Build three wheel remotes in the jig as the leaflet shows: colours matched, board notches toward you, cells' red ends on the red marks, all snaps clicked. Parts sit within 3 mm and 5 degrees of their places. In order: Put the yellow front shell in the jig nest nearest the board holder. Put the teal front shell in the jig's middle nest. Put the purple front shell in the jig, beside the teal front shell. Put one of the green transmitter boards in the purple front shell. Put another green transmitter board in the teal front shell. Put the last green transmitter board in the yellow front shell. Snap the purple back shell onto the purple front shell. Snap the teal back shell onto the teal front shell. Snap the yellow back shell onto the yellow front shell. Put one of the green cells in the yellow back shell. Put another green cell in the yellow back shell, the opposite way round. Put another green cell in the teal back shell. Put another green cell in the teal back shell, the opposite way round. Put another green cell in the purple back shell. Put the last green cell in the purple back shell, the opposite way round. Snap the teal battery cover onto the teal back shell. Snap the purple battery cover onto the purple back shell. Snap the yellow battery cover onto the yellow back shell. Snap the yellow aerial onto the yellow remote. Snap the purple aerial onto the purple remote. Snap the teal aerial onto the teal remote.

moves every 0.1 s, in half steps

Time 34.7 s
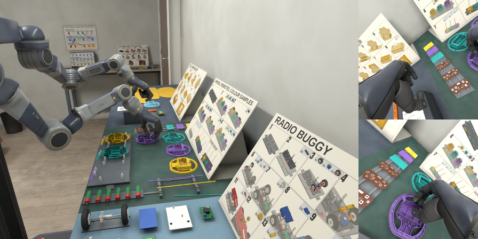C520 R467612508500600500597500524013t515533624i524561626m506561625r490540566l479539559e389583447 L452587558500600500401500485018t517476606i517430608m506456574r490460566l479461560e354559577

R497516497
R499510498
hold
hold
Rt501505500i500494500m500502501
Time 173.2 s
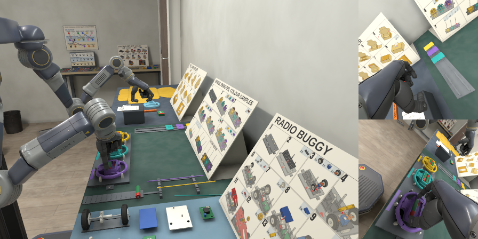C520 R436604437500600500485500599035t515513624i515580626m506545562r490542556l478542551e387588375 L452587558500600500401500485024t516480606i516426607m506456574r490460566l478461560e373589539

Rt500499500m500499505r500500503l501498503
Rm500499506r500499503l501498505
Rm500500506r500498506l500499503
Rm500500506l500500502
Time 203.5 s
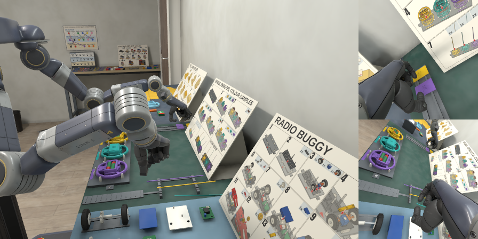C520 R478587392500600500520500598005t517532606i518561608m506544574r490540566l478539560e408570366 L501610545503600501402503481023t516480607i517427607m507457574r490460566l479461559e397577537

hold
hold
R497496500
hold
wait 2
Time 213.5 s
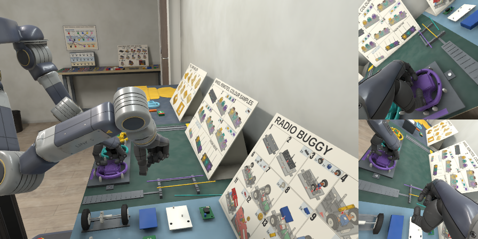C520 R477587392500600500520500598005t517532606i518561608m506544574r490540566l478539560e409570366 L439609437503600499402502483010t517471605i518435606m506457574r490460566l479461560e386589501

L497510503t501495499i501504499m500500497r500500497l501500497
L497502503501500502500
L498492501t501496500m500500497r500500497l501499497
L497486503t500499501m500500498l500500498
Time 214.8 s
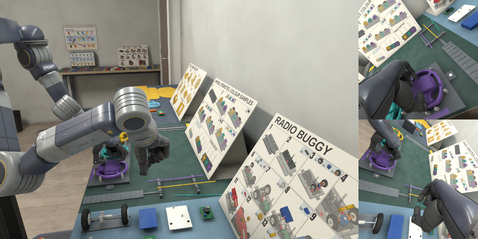C520 R478587392500600500520500598005t517532606i518561608m506544574r490540566l478539560e409570365 L439607437502600500402502483023t517479606i517427608m506457574r490460566l479461560e387588501

L497510503t500495500i500505500
L497506503500500497500
Li500505500
Lt500502500
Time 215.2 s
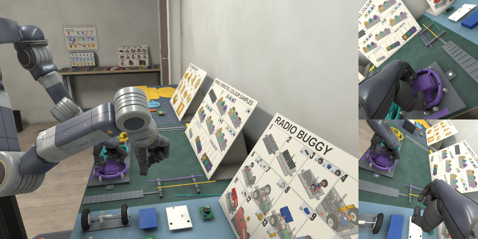C520 R478587392500600500520500598005t517532606i518561608m506544574r490540566l478539560e409570365 L439609437504600500402504483017t517476606i517430608m506457574r490460566l479461560e386589501

Lt500500499l500500499
Lt500497499i501504498m500500497r500500497l500500497
Ll501500497
L498496501t500495499i501505498m500500497r500500497
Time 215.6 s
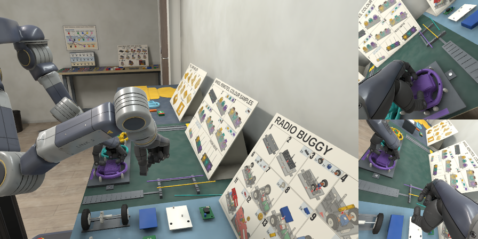C520 R478587392500600500520500598005t517532606i518561608m506544574r490540566l478539560e409570365 L439609437504600500402504483018t517477606i517431608m506457572r490460563l479461557e386589501

L498494501m500500497r500500497l501499498
L498492501m500500497l501500498
L498492501m500500497r500500497l500500498
L498494501m500500497r500500497l500500498
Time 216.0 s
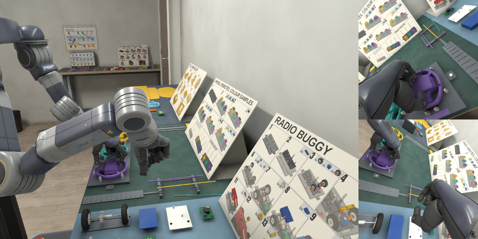C520 R478587392500600500520500598005t517532606i518561608m506544574r490540566l478539560e409570365 L439608437504600500402504483017t517476607i517431608m506457568r490460560l479460555e386588501

hold
Lm500500497r500499498l500499498
hold
hold
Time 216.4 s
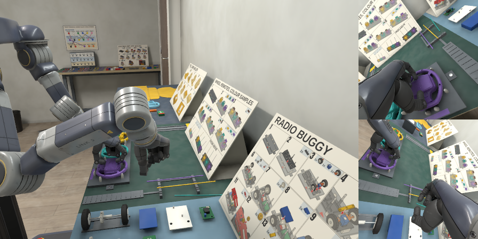C520 R478587392500600500520500598005t517532606i518561608m506544574r490540566l478539560e409570365 L439608437504600500402504483017t517476607i517431608m506457565r490459558l479459552e386588501

L497504503m500499498r499499499l500499499
L497508503t500497499i500504499m500499499r500499499
Lt500499500i500501500
Lt500501500i500499500m500501501r500501501l500501501
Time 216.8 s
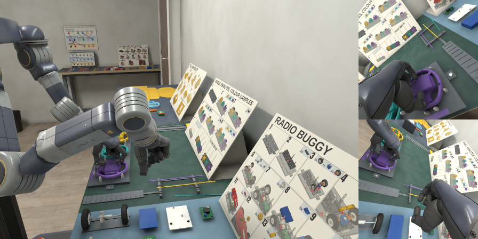C520 R478587392500600500520500598005t517532606i518561608m506544574r490540566l478539560e409570365 L439609438504600500402504483018t517476607i517431608m506456563r490458557l478458551e386589501

Lt500503500i500498500r500501501
Lt500504500i500497500
Lt500502500i500497500m500500505r500500502l500500502
Lm500500506r500500506
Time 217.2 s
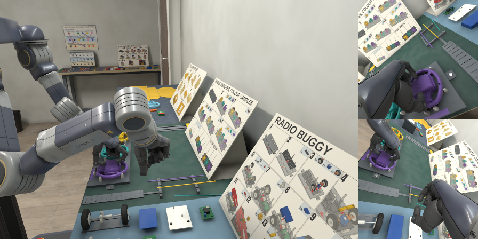C520 R478587392500600500520500598005t517532606i518561608m506544574r490540566l478539560e409570365 L439609438504600500402504483022t517480607i517428608m506457565r490459558l478459553e386589501

Lm500500506l501501505
Lm500500505r500500504
Lm500500504r500500502l501501504
Lr500500502l500500502
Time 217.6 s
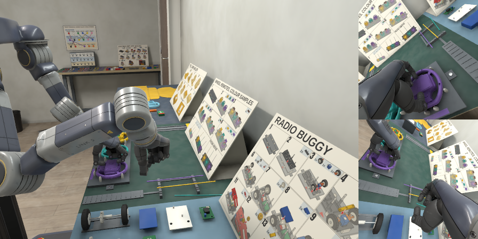C520 R478587392500600500520500598005t517532606i518561608m506544574r490540566l478539560e409570365 L439609438504600500402504483022t517480607i517427608m506457573r490460564l479461558e386589501

hold
Ll500500501
L498498501
L500486503e513492500
L502474509
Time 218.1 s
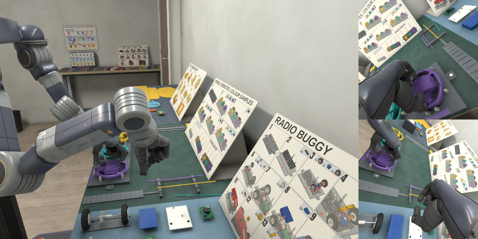C520 R478587392500600500520500598005t517532606i518561608m506544574r490540566l478539560e409570365 L440607438504600500402504483022t517480607i517427608m506457574r490460566l479461560e387588501

L512476524
L527486540500498500500
L539492561
L549496576
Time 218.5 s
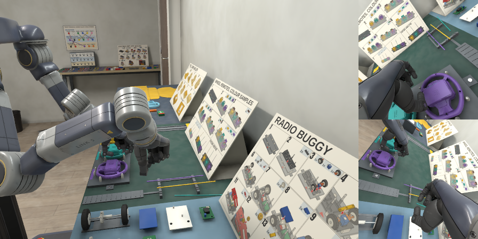C520 R478587392500600500520500598005t517532606i518561608m506544574r490540566l478539560e409570366 L446604448503600500402504482022t517480607i517427608m506457574r490460566l479461560e387588505

L554498585
L556500587
L556498587
L556498587
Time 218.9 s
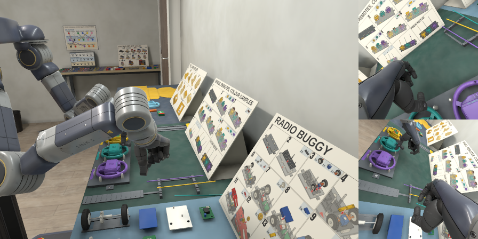C520 R478587392500600500520500598005t517532606i518561608m506544574r490540566l478539560e409570365 L459604467503600500402503482022t517480607i517427608m506457574r490460566l479461560e384590513

L557498585
L558498587
L557498588e513492531
L556498587
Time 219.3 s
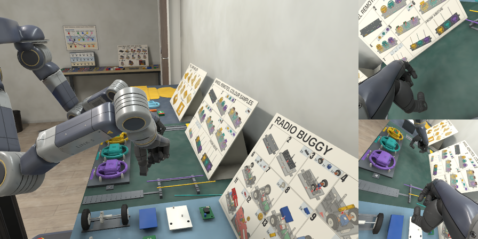C520 R478587392500600500520500598005t517532606i518561608m506544574r490540566l478539560e409570365 L472604485503600501402503482022t517480607i517427608m506457574r490460566l479461560e385589519

L557498588
L557498588
L556498587
L556498587
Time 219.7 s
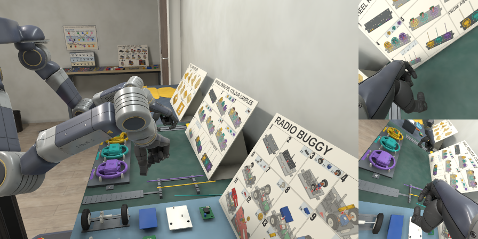C520 R478587392500600500520500598005t517532606i518561608m506544574r490540566l478539560e409570365 L485604504503600500402503482022t517480607i517427608m506457574r490460566l479461560e389586525

L556498587
L556498587
L556498587
L557496588
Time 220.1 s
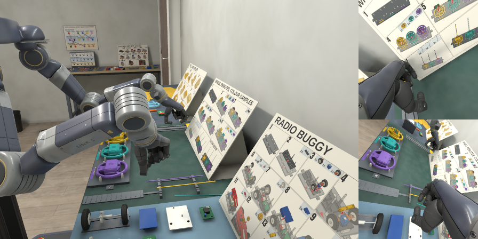C520 R478587392500600500520500598005t517532606i518561608m506544574r490540566l478539560e409570365 L497604523503600500402503482022t517480607i517427608m506457574r490460566l479461560e396580530

L557498585
L554500585
L551512578
L546522569502498499500
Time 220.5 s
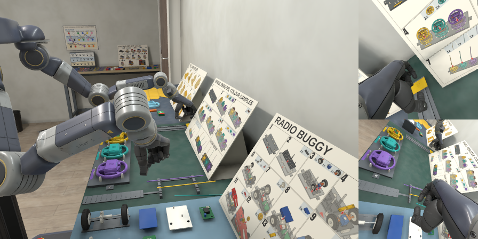C520 R478587392500600500520500598005t517532606i518561608m506544574r490540566l478539560e409570365 L510606541503600500402503482022t517480607i517427608m506457574r490460566l479461560e404571535

L532528549
L518526530
L506516513
hold
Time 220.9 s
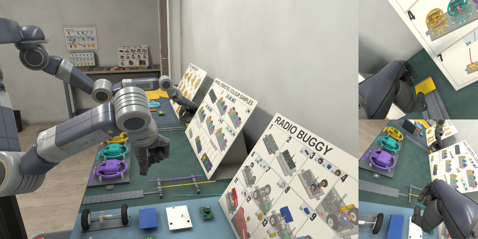C520 R478587392500600500520500598005t517532606i518561608m506544574r490540566l478539560e409570365 L513610547503600501402503481022t517480607i517427608m506457574r490460566l479461560e408566536

hold
hold
hold
L500512500
L500526500499502498500
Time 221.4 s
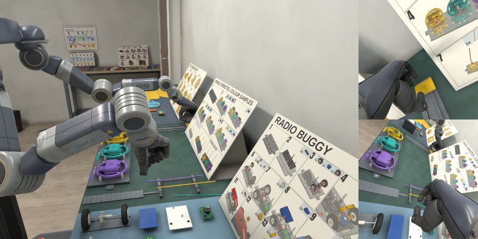C520 R478587392500600500520500598005t517532606i518561608m506544574r490540566l478539560e409570365 L514611547503600501402503481022t517480607i517427608m506457574r490460566l479461560e408566535

L500526500
L497522500
L497518500500500500500
L497516500
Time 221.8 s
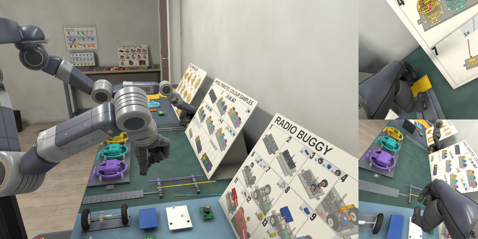C520 R478587392500600500520500598005t517532606i518561608m506544574r490540566l478539560e409570365 L514617546504600500402504482022t517480607i517427608m506457574r490460566l479461560e408566534

L497508500
hold
hold
Lt500495500i500505500
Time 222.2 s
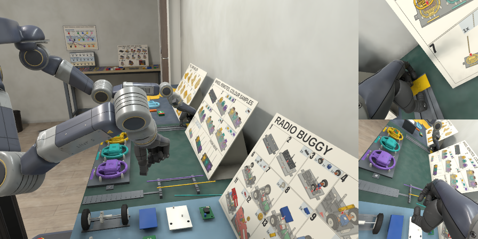C520 R478587392500600500520500598005t517532606i518561608m506544574r490540566l478539560e409570365 L514618546504600500402504482022t517479607i517427608m506457574r490460566l479461560e408566534

hold
Lt500495500i500506500
Lt500500499i500502499
Lt500498499i501504498m500500499r500500499l500500499
Lt500496498i501505497m500500497r500500497l501500497
hold
